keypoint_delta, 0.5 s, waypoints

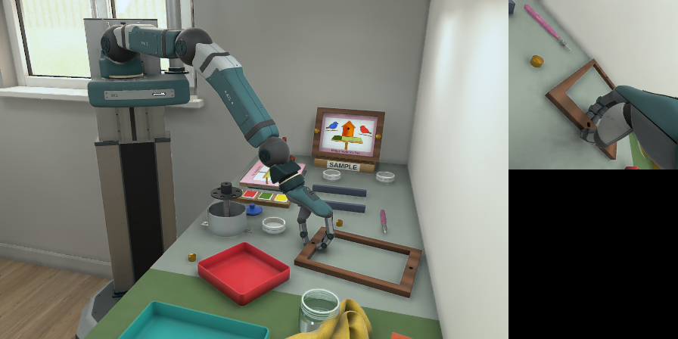R 145 490 858, -5 99 -15, 87 -3 -49, 18, tips 15 29 124, 24 62 125, 7 62 125. Base. Camera 507, 0 34 94, 100 0 0

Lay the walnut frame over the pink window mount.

R500464500513500493488501507t502523493i498489497m499490496 B500500500
